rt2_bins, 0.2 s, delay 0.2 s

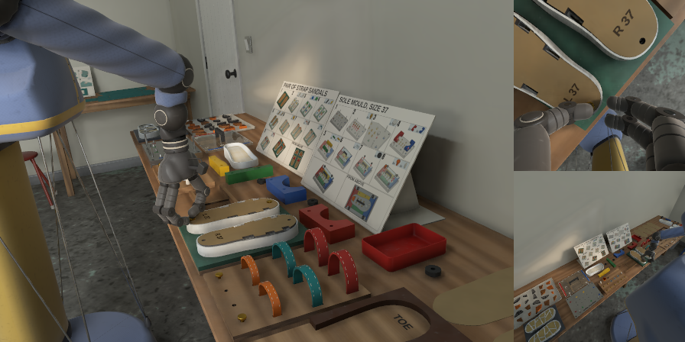R 526 -397 33, 0 0 -100, -65 -76 0, 18, tips 0 -21 158, 15 20 160, -15 19 160. Base. Camera 672 -1405 474, 3 95 -32, 99 -7 -9

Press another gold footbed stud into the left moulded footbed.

0 127 128 125 128 128 128 224 128 128 128 128 128 128 128 128 128 128 128 128
